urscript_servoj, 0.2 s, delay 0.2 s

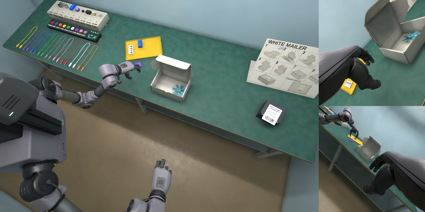R joints 26 47 116 94 -85 -29, 492 -282 252, 13 28 -95, 39 87 31, 51, tips 16 14 124, 23 79 125, 5 80 125, -11 40 66, -27 38 59. L joints 4 11 129 -10 -89 25, 470 364 139, 20 10 -98, -89 -41 -22, 57, tips 15 -10 124, 24 -82 126, 5 -83 126, -11 -40 66, -27 -38 60. Torso joints 470. Base. Camera 563 -327 1109, 1 39 -92, 96 -26 -10
servoj([0.4526, 0.8275, 2.0323, 1.6387, -1.4809, -0.5046]) # right
rq_move(120) # right
set_thumb([0.016, 0.014, 0.124]) # right
set_index([0.023, 0.079, 0.125]) # right
set_middle([0.005, 0.080, 0.125]) # right
set_ring([-0.011, 0.040, 0.066]) # right
set_little([-0.027, 0.038, 0.059]) # right
servoj([0.0779, 0.1995, 2.2552, -0.1794, -1.5492, 0.4290]) # left
rq_move(103) # left
set_thumb([0.015, -0.010, 0.124]) # left
set_index([0.024, -0.082, 0.126]) # left
set_middle([0.005, -0.083, 0.126]) # left
set_ring([-0.011, -0.040, 0.066]) # left
set_little([-0.027, -0.038, 0.060]) # left
set_torso([0.470])
set_base([0.000, 0.000, 0.0000])

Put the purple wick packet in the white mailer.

servoj([0.4535, 0.8272, 2.0316, 1.6386, -1.4819, -0.5048]) # right
rq_move(119) # right
set_thumb([0.016, 0.014, 0.125]) # right
set_index([0.024, 0.079, 0.125]) # right
servoj([0.1108, 0.2078, 2.1533, -0.3769, -1.5992, 0.6386]) # left
rq_move(104) # left
set_thumb([0.015, -0.011, 0.124]) # left
set_index([0.024, -0.082, 0.125]) # left
set_middle([0.005, -0.083, 0.125]) # left
set_little([-0.027, -0.037, 0.060]) # left
set_base([0.000, 0.000, 0.0001])
